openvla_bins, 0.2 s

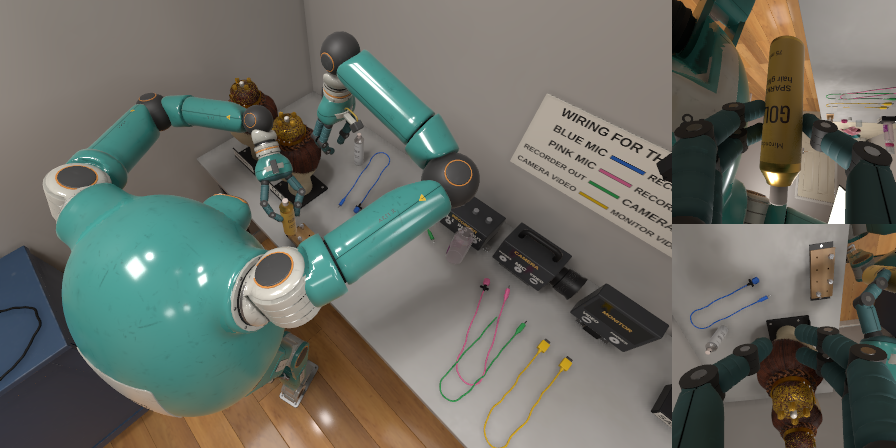R -3 -195 824, -5 47 88, -79 52 -32, 20, tips 0 -19 145, 12 17 146, -12 18 146. L -121 -27 860, 28 95 14, 92 -31 23, 27, tips 0 22 145, 12 -23 147, -12 -22 146. Base. Camera 948, -4 -55 -84

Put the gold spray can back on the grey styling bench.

162 143 120 123 141 137 40 128 128 128 128 128 128 128 128 128 160 145 117 126 136 137 24 128 128 128 128 128 128 128 128 128 128 128 128
